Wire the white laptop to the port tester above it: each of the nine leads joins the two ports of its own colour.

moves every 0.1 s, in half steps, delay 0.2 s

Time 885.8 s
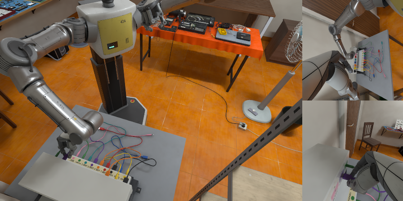C549 R410686327486589457407504537001t517539633i517564635m507548567r489547560e386586370 L506587431530586459587492549016t516472622i517426623m506453580r489457571e578570511

R492500488t504540479
R494498489t504540478
R494498489t504540478
Rt504540479
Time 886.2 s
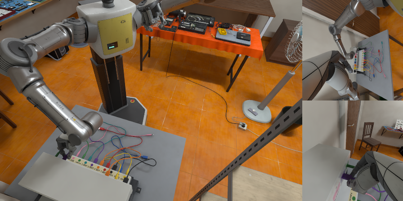C549 R409686326486590458407504537001t517539633i517564635m507548567r489547560e386586370 L506587431530586459587492549016t516472622i517426623m506453580r489457571e578570511

R494500489t506541477i509460476
Rt506541477
Rt506541477
Rt506541477
Rt506541477
R495500491t505537481i508463480
R495500496t504534484i507466483
R497498501t503532485i506468484
R498498504t503530487i506470486
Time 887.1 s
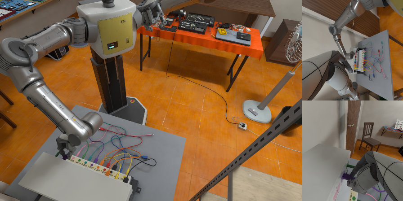C549 R409686326486590458407503537001t517539633i517564635m507548567r489547560e386587370 L506587431530586459587493549016t516472622i517426623m506453580r489457571e578570511

R499500506t503529487i505471486
R501498507t503529488i505472487
R501498507t503528488i505473488
Rt503528489
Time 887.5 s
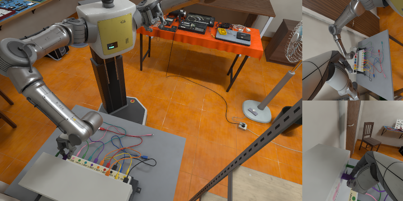C549 R409686326486589457407504537001t517538633i517564635m507548567r489547560e386586370 L505587430530586460587492549016t516472622i517426623m506453580r489457571e578570511

Rt503527488
Rt503528488i505474488
Rt503527489i505475489
Rt501513496i502488496
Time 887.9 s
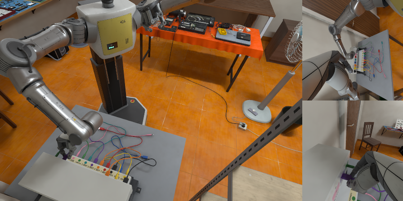C549 R409686327486589457407504537001t517538634i517564635m507548567r489547560e386586370 L505587430530586460587492549016t516472622i517426623m506453580r489457571e578570511

R500498504t500499500i500499500
Ri500501500
hold
R501484507t500500499i500501500
R502464510500502500500t500499500i500501500
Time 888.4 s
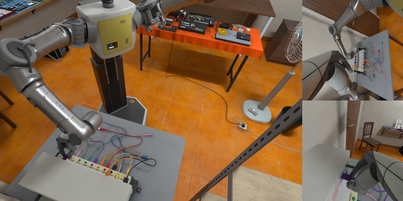C549 R409686327486589457407504537005t516536634i517566635m507548567r489547560e386586370 L505587431530586459587492549016t516472622i517426623m506453580r489457571e578570511

R511450534500508500500t500499500i500501500
R519450568500514500500t500499500m500500501
R529462599499520502500t500498500m500500502r500498505
R536474618499526502500m500499507
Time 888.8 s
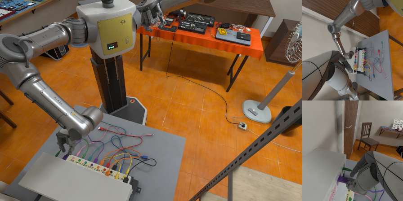C549 R411679331485589458409504541006t516535634i517567635m507548567r489547560e384583371 L505587430530586460587492549016t516472622i517426623m506453580r489457571e578570511

R529486595500522500500m500499505r500499506e523494497
R514494551502512501500m499499508r500499506
Rr500499505
Ri500501500m499500505r500499504
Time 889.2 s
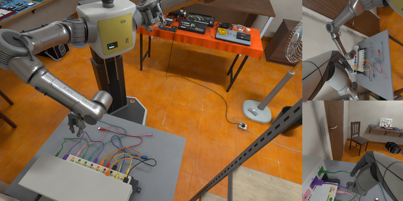C549 R416674351479589459415504553008t516533634i517568635m507547573r489545566e385580372 L506587431530586460587492549016t516472622i517426623m506453580r489457571e578570511

hold
Rm500501502
Ri499500500
Rt499494502i499507502
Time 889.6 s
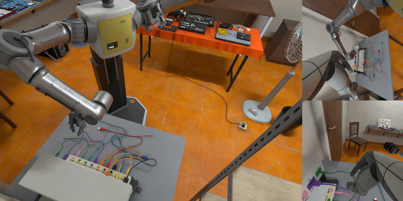C549 R416675351478589460416503554008t516533634i517569635m506547579r489544571e386580371 L505587430530586460587492549016t516472622i517426623m506453580r489457571e578570511

Rt496481503i498522503
Rt495467501i500534500
Rt495465497i501533496
Ri501521496
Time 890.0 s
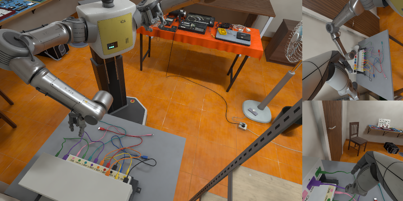C549 R416675351478589460416503554030t513520637i515585638m507547580r489544571e386580371 L505587431530586459587492549016t516472622i517426623m506453580r489457571e578570511

hold
hold
Rt500498500
R502498514500506500500t501504501i500498501
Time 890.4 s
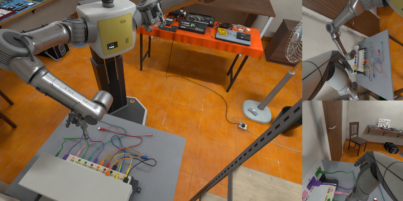C549 R416675351478589460416503554072t509491633i516613634m507547580r489544571e386580371 L505587431530586460587492549016t516472622i517426623m506453580r489457571e578570511

R510504555500528500500t501508501i500494501
R516512595500552500500t502511501i500492501
R513520605500566500500t502511500i500491500
R508528598501572498500t502510499i500491500
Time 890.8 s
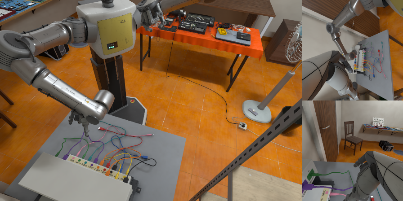C549 R417676358473589463423503564064t510497634i516607635m507547580r489544571e387580371 L505587431530586460587492549016t516472622i517426623m506453580r489457571e578570511

R504532592501576498500t502509495i500490498e480528495
R501538589501576498500t502509492i500490495e475530497
R507554587501576498500t503509490i500490492e471540496
R511574586502574496500t502509493i500491491e474552495
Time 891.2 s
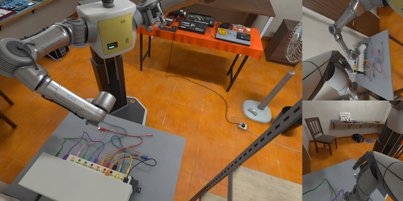C549 R418682379459589480464504593044t512511631i517594634m507547580r489544571e386586370 L505587431530586460587492549016t516472622i517426623m506453580r489457571e578570511

R516590580502570496500t502510496i500491493e481562493
R517598569501560498500t501508499i500491497 L501500503
R512598550499544497500i501490499
R507592532499528497500i500495500
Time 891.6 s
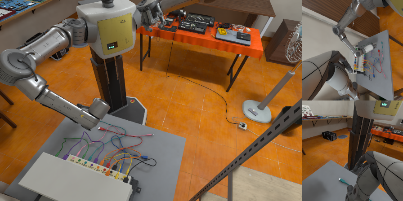C549 R421697396455589502514504599025t515523622i517581624m507547580r489544571e381596369 L505587431530586459587492549016t516472622i517426623m506453580r489457571e578570511

R503572517t500502500i500495500
R500552509t501503500i501496500
R498528504499502497500t501504500
Rt500501500
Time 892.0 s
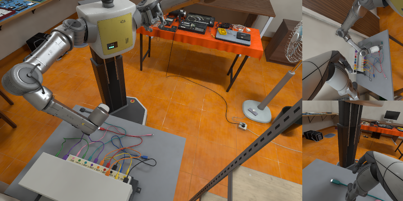C549 R422715402456589510530504595017t516527623i517573624m507547580r489544571e382608367 L505587430530586460587492549016t516472622i517426623m506453580r489457571e578570511

Rt501506498i501493498m500500499r500500498
Rt500502500i499499500m500499500r500499500
R496500505t500504499i500497499r500499500
R477510507t500500501i499502501m500500501r500500501
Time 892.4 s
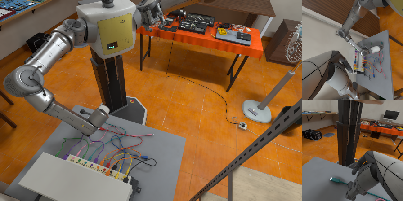C549 R422717402457590510531504595009t517531622i519567623m507547580r489544570e382611367 L505587431530586459587492549016t516472622i517426623m506453580r489457571e578570511

R457524511501502498500
R445536514501504498500i500501501
R447544515
R467542509498502499500
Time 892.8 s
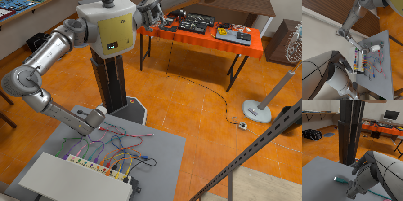C549 R417721403458590511532503595009t517532622i518569624m507547580r489543571e379612368 L506587431530586459587492549016t516472622i517426623m506453580r489457571e578570511

R489532504t500501500
R501516503
hold
hold
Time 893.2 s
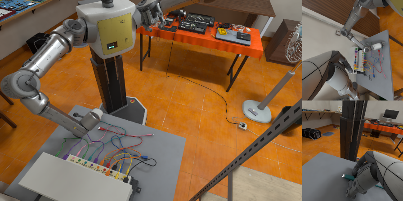C549 R411728405458590511533504594009t517532622i519568623m507547580r489543571e375617369 L505587431530586460587492549016t516472622i517426623m506453580r489457571e578570511

R499502502500500500500
Rt500502500i499499501 Lt500498500i500501500
Rt501505500i500496501 Lt500499500
Lt500496499i500504499m500500499r500500499
R500504500t501505500i500496500 Lt500499500i500501500m500500501r500500501
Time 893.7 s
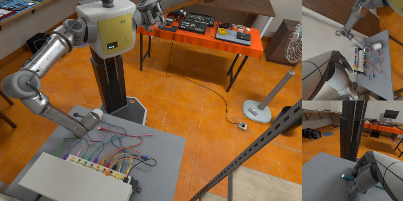C549 R411728405458590511533503594007t517534622i518567623m507547580r489543571e375617369 L505587431530586459587492549015t516471622i517426623m506453580r489457571e578570511

Rt501505500i500496500 Lt500499500i500501500m500500501r500500501
Rt500501500i500501500 Lt500495499i501505499m500500499r500500499
Rt500504499i500496499m500500499r500500499 Lt500500501i500501500m500499500r500500499
Rt500508497i501491496m500500496r500500497 Lt500498500i500502500
R499502502t501511496i502488495r500500497 Lt500502501i500499501m500500501r500500501
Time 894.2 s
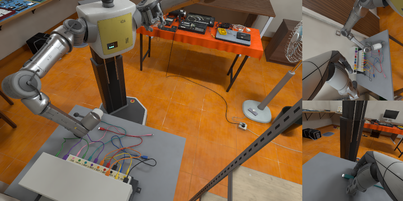C549 R411728405458590511533503594001t518538622i519564623m507547580r489543571e376617369 L505587431530586459587492549011t517469622i518429623m507453580r489457571e579570511

Rt501511496m500500496r500500497
Rt501512496m500500497r500500497
Rt501512496m500500497r500500497 Lt500501500
R499500502t501511496m500500497r500500497
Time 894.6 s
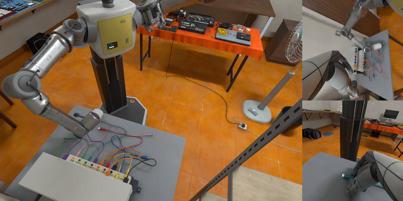C549 R411729405458590511533504594000t518539621i519562622m507547576r489544568e376617369 L505587431530586460587492549011t517468622i518429624m507453580r489457571e578570511

R499494502t501511496m500500497r500501497
R499484502t501511496m500500497r500501497
R501466503500494500500t500509497i501492496m500500497r500501497
R502446505500484500500t500506498i501495498m500501497
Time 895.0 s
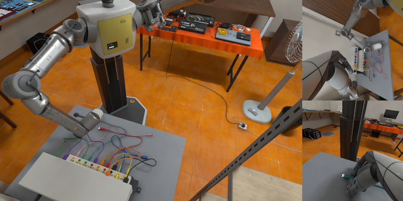C549 R411728405458590511533504594000t518539621i519562623m507547572r489544564e375617369 L505587431530586460587492549012t516469622i518429624m507453580r489457571e578570511

R507426510500466500500t500504499i501497499r500501498
R509416513499450502500t500505499i501496499m500501499r500502499e549442489
R514420513499440502500t500506498i501494497e567448489
R517430512499436502500t500508497i501493496e575456490
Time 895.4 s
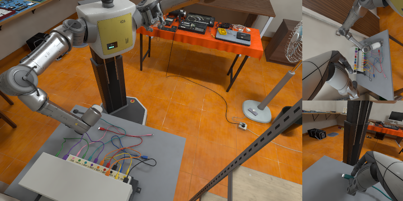C549 R411719405457590506521504598000t518539622i519562623m507548568r489545561e376610369 L505587430531586460587492549012t516469622i518429624m507453580r489457571e578570511

R518450508501434503500t500509497i501491496e581474491
R521468507501434503500t500510496i501491496e594482492
R523482506501436503500t501511496i502490495
R524488505499436502500t501511496 L497504501502498501500
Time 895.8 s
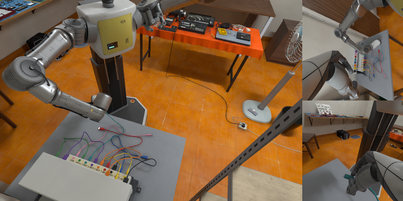C549 R414705406459590487478504597000t518539622i519562623m507548568r489547560e389601367 L506587431530586460587492549012t516469622i518429624m507453580r489457571e578570511

R525492503499436502500t501510497i502491496 L493520492509488504500
R523492502500436500500t501511496i502489495 L486540478519476511500
R522490501500436500500t500510497i501490496 L478568457533460519500
R522492501500436500500t500508497i501492496 L471594443544446524500e474512413
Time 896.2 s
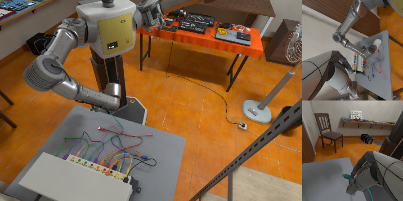C549 R420702406469590469437504577000t518540622i519562623m507548568r489547560e408599367 L505589430531588463585492552012t516469622i518429624m507453580r489457571e578569509

R522494499499436502500t500507498i501493497 L468610435549438527500e467520404
R523494497499436502500t500505498i501495498 L469618433553434529500e465534403
R525496494499438502500t500505498e574490525 L471620434553432529500
R526498492500438504500t500506497i501494497 L473624435553432529500
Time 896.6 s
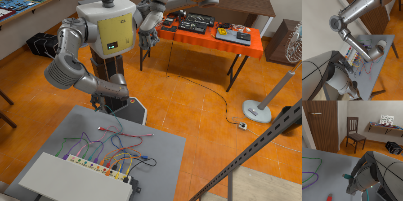C549 R425701405485590459409504540000t518539622i519562623m507548568r489547560e425598370 L500607421522598500564485575012t516469622i518429624m507453580r489457571e573571493

R525500489500438504500t500506498i501495498 L472626437553432529500
R526502487499438506500t500505498 L474626437551434528500
R526502486498440505500t500507498i501494498 L474628437552438526500
R527502484498440505500t500508497i501493497 L471628438553446524500
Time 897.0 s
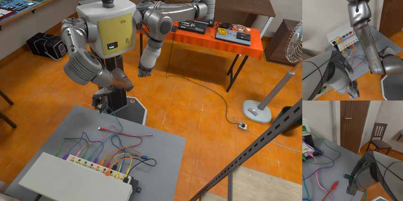C549 R431701403503590456400502497000t518539622i519562623m507548568r489547560e439597375 L493632408492590543530461587012t516469622i518429624m507453580r489457571e566582474

R527502484496440505500t500509497i501492496e550494530 L469628442553454520500
R525502485496440505500t501510496i502490495e549494531 L465628447552460517500
R525502485496440505500t500512495i502489494 L457628454552462517500
R524502487496444505500t500512495 L445626462552462517500
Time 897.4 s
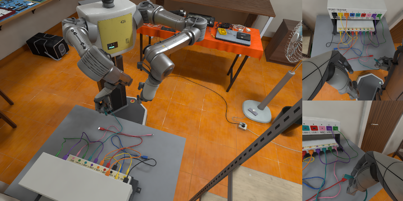C549 R438702399518590460411498454000t518539622i519562623m507548568r489547560e450596381 L486658396458564564506432573012t516469622i518429624m507453580r489457571e556602459

R518502489497458503500t500513495i502488494e505504502 L434624476552462517500e399606452
R512500492497472501500t500513495e483508488 L424618489552462517500e395602465
Rt500513495e482506487 L417604504548464515500e404596478
Rt500511496i502490495 L419586513544468514500e415584489
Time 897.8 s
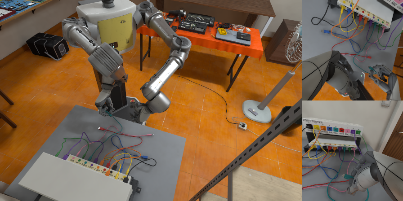C549 R443703396530590467435494424000t518539622i519562623m507548568r489547560e456596385 L474682388434531568501410543012t516469622i518429624m507453580r489457571e537623447

R500498504498500499500t500507498i501494497m500501499 L437560517533476511500
Rt500505499i501495498 L460534515519484507500
Rt500505498 L482514510507492503500
Rt500506498 L495502506502498501500
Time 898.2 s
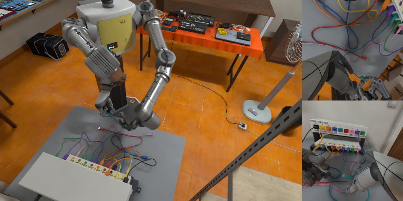C549 R444703396532589468439494421000t518539622i519562623m507549568r489547560e454597383 L458700388418503557505401512012t516469622i518429624m507453580r489457571e521640445

Rt500506498m500499501
R499498502t500506498
Rt500506498
Rt500506498
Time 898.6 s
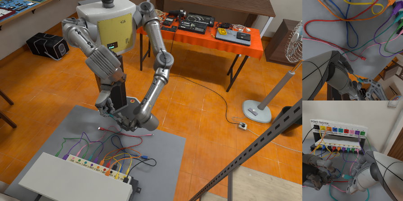C549 R444703396532589468439493421000t518539622i519562623m507549567r489547560e454598383 L455702389416500555506401508012t516469622i518429624m507453580r489457571e520642445

Rt500506498
Rt500506498
Rt500506498 L501496503
Rt500506498
Rt500506498
Rt500506498 Lt500499500
Rt500506498 L498500505482502510500t501496500i500504500
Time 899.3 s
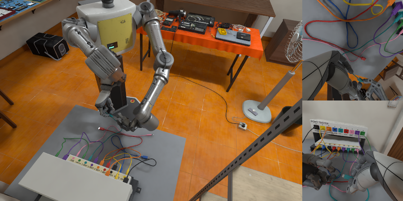C549 R444703396532589468439493421000t518540623i519562623m507548568r489547560e454598383 L455701389416500555506401509012t516469622i518429624m507453580r489457571e519642445

Rt500506498 L490506507457506522500t500497499i500502499
Rt500506498 L483506512454506523500t501493498i501507498m500500498r500500498
Rt500506497 L476504520474502513500t500499500i499500500m500500501r500500501
Rt500506497 L472500522t500496499i500504499m500500499r500500499
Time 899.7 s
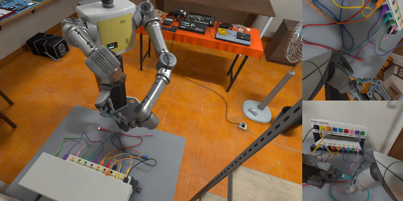C549 R444703396532589468439493421000t518540623i519562624m507548568r489547560e454598383 L454703389418502557515405526008t517466622i518432623m507453580r489457571e524644447

Rt500506498 L470498522t500502501i500499501m500500501r500500501e505500502
Rt500506498 L476500520i500500501e502498501
Rt500506498 L482500516
Rt500506498 L491498511
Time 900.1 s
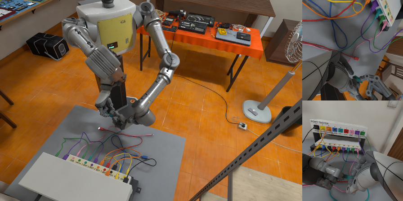C549 R444703396532589468439493421000t518540623i519562624m507548568r489547560e454598383 L448703393418503557518407532004t517464622i519434623m507454579r489457571e529647450

Rt500506498
Rt500506498
Rt500506497
Rt500506497
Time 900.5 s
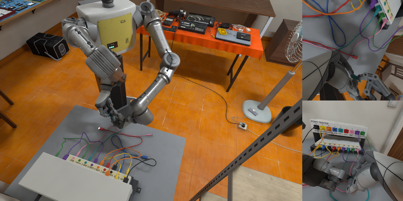C549 R444703396532589468439493421000t518540623i519562624m507548568r489547560e454598383 L447703394418503557518407532006t517465622i518433624m507454580r489457571e530647451

Rt500506498
Rt500506498 Lt500498500i500502500
Rt500506498 Lt501495500i501505500
Rt500506498 Li501505500
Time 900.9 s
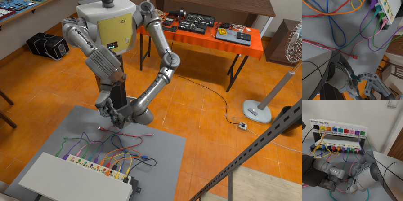C549 R444703396532589468439493421000t518540623i519562624m507548568r489547560e454598383 L447703394418503557518407532006t517465622i518433624m507454580r489457571e530647451

Rt499506498 Lt501495500i501506500
Rt499506498 Lt501495500i500505500
Rt499506497 Lt500499500i499501499
Rt499506497 Lt500497498i500505497r500500499
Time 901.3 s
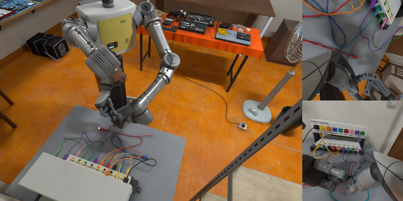C549 R444703396532589468439493421000t518540623i519562624m507548568r489547560e454598383 L447703394418503557518407532000t518460622i519438625m507453580r489457571e530647451

Rt499506498 Lt501493497i502509495m500500497r500500497
Rt499506498 Lt501490496i502511494
Rt499506498 Lt501490497i502510495m500500496r500500497
Rt499506498 Lt501490496m500500497r500500497
